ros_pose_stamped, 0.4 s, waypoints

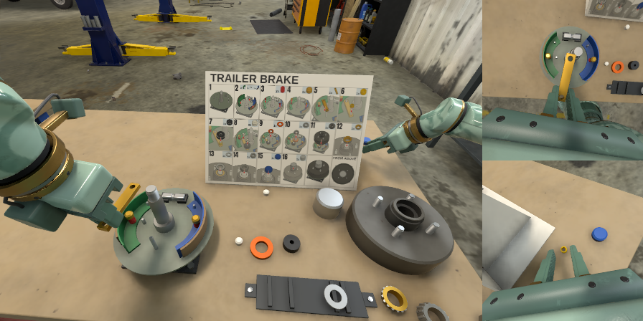R 628 -510 870, 55 30 -78, 49 -87 1, 29. L 406 136 1018, 21 -10 -97, -42 -91 0, 16. Base. Head -12 42. Camera 182 -17 1299, 73 -15 -67, -21 -98 0
right_pose: {position: {x: 0.6276, y: -0.5100, z: 0.8702}, orientation: {x: -0.912, y: -0.237, z: -0.325, w: 0.081}}
right_gripper: {position: 0.0290}
left_pose: {position: {x: 0.4063, y: 0.1357, z: 1.0184}, orientation: {x: 0.970, y: -0.214, z: 0.114, w: 0.026}}
left_gripper: {position: 0.0160}
base: {forward: 0.0000, left: 0.0000, turn_left: 0.000}
head: {pan: -0.208, tilt: 0.735}

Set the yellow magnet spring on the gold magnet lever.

right_pose: {position: {x: 0.6276, y: -0.5102, z: 0.8701}, orientation: {x: -0.912, y: -0.237, z: -0.325, w: 0.081}}
left_pose: {position: {x: 0.4190, y: 0.1238, z: 0.9890}, orientation: {x: 0.994, y: 0.001, z: 0.113, w: 0.001}}
left_gripper: {position: 0.0095}
base: {forward: 0.0000, left: 0.0001, turn_left: 0.000}
head: {pan: -0.207, tilt: 0.735}
